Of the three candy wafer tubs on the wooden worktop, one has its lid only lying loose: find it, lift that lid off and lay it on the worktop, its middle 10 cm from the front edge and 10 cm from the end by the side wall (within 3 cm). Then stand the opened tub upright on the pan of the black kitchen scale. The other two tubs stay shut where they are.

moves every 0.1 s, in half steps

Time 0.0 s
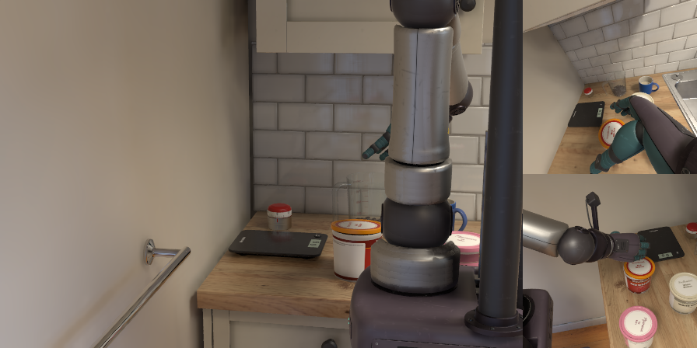C513 R556585678427565519537515592096t515488623i521606624m504606625r487607622l472604602e558505571

hold
Rt500499499i500502499
Rt500492497i500509496m500505498r500503499
Rt498485492i500517490m500512493r500509495l499505497
Rt499481487i500522484m500520486r500515490l499511492
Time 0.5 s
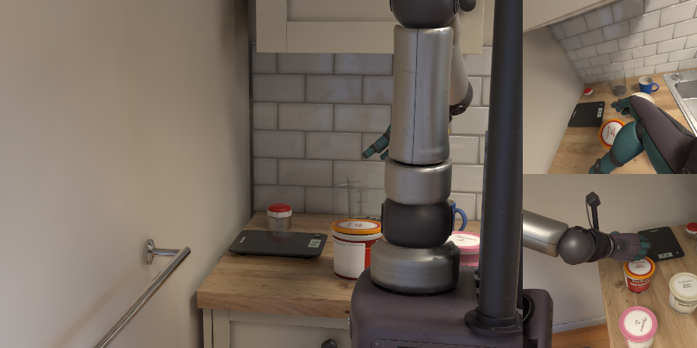C513 R556585678427565519537515592096t515480620i521612621m504612623r487610620l472606602e558505571

Rt500484487i500517488m500514489r500516488l498517485
Rt501490491i500510491m500510491l499513488
Ri500504495m500506495r500508493
Rt501498498r500506495l499504495
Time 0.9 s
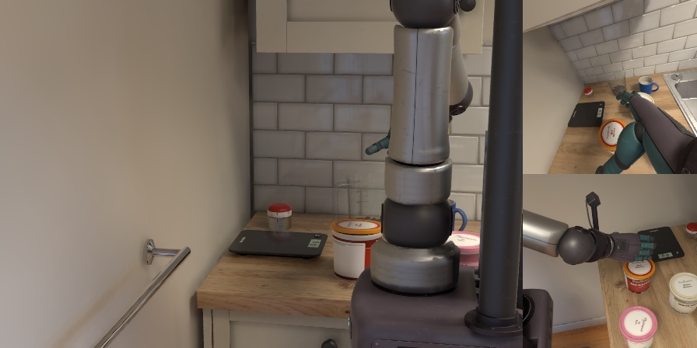C513 R556585678427565519537515592096t515464607i521630608m504628610r487627608l470622587e558505571

Rt500501501i500498501m500500501r500502499l500501498
R500504502498504498500t500505505i500494505m500495504r500496504l502495505
R499508504497508493500
R498520510496516487500t500505504i500494505m500495504r500495504
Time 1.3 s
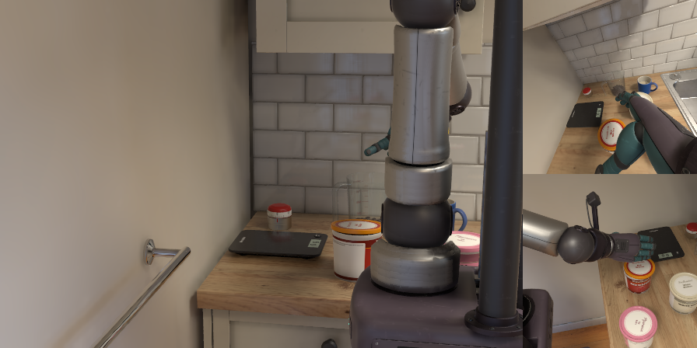C513 R556585678427566520538515591096t515467610i521626611m504627611r487627608l472618592e558505571

R497534516495526481500t500504503i500495504m500495504r500495503
R494554523494532475500i500497502
R491572529497534471500t500503502
R486584534499530469500t500501500i500498501r500500501
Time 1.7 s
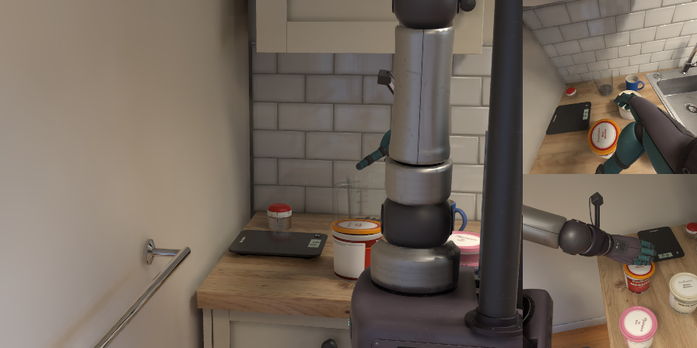C513 R556594682441576528555512582096t515472614i521620615m504621616r487621612l472615594e558505572

R484590536501526472500t500508504i500494503m500497501
R484586534504520474500t500501500i500501500m500500501
R487574528503514480500t500499499i500502499m500501500
R491554519504508487500
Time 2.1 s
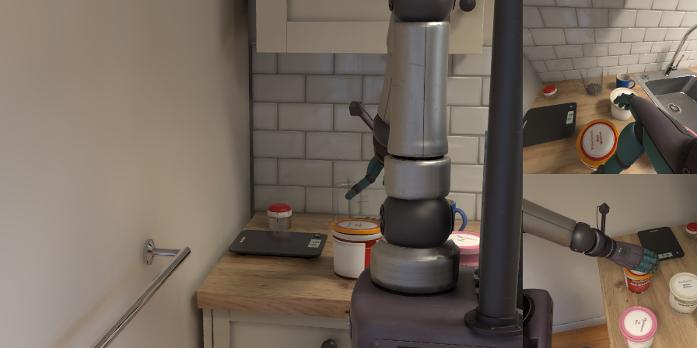C513 R554608688457583535566503575096t515476616i521619616m504620617r487622612l472615594e559505586

R494530509
hold
hold
R500498500
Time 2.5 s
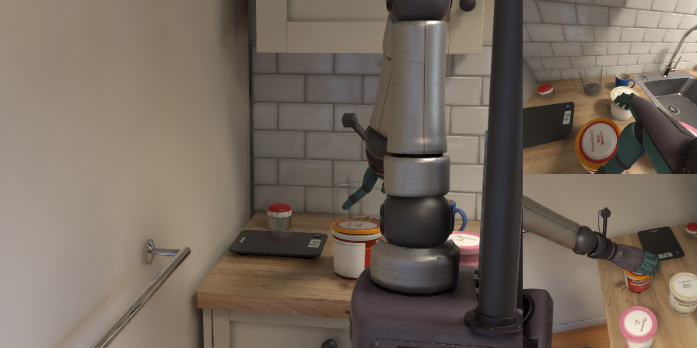C513 R553613690461584537568499573096t515475615i521620615m504621616r487622613l472615594e560505591

hold
hold
R490514511
R481530519
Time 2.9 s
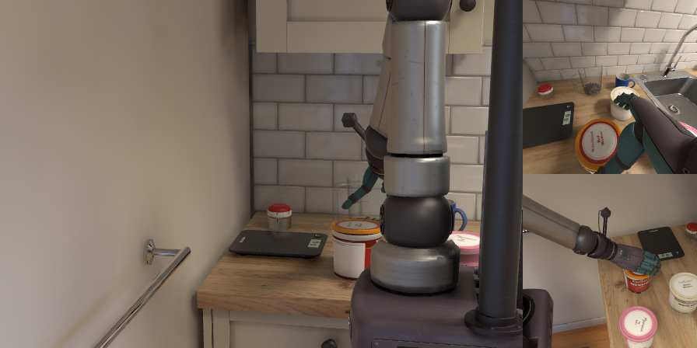C513 R553614690461584538568499573096t515475615i521620615m504621616r487622613l472615594e560505592

R473550526e512514575
R473560526
R483558517
R490548511
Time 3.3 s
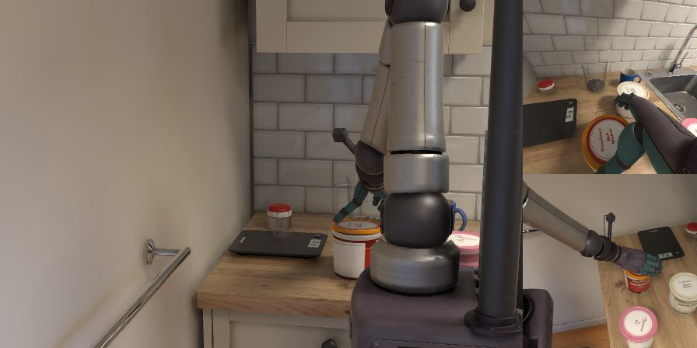C513 R549623695461584537568499573096t515475615i521620615m504621616r487622613l472615594e561508606

R495530503
hold
hold
hold
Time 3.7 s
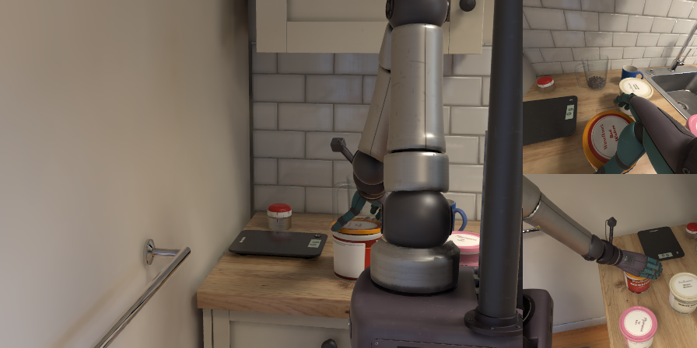C513 R548627695461584537568499573096t515475615i521620615m504621616r487622613l472615594e562510610

R500500498
hold
Rt500507505i500488508m500488508r500487508l500495504
Rt500511508
Rt500508505i500496502m500499500r500494504
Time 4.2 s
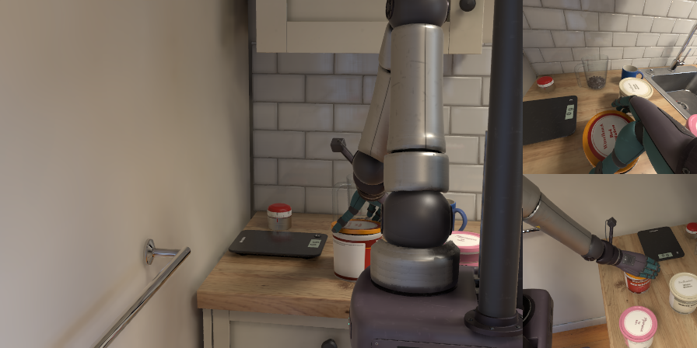C513 R548627695461584537568499573096t515480619i521612621m504612623r487612619l473610598e562510611

Rt500505501i500499499m500501498r500497502l499497502
Rt502504501i500497501m500495502r500498501
Rt500506503i500497502m500497502r500495502l499497502
Rt500509504i500496502m500498501r500497501
